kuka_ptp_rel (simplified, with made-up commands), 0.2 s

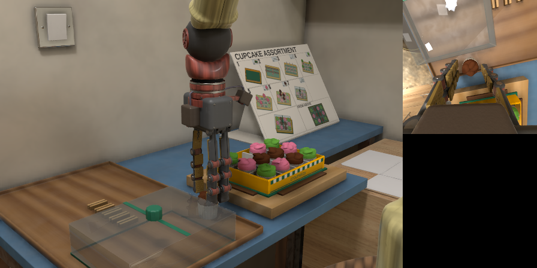R joints 53 26 34 82 0 38 -107, 395 -479 65, 0 0 -100, 81 -58 -1, 52. Torso joints 278. Camera 125 243 393, 35 -89 -28, -93 -36 0

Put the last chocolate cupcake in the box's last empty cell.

PTP_REL {A1 0.00, A2 0.40, A3 0.15, A4 -0.17, A5 0.00, A6 -0.39, A7 0.00}
